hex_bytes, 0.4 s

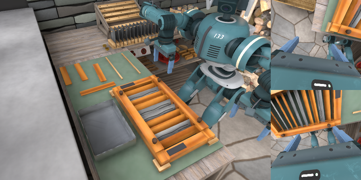R 133 502 769, 0 100 0, -46 0 89, 110. L 412 555 437, 0 100 0, -46 0 89, 110. Base. Camera 1544, 0 66 76, 100 0 0

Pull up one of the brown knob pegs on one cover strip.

8008008008008008000007F284C8A578E80779A000800800800
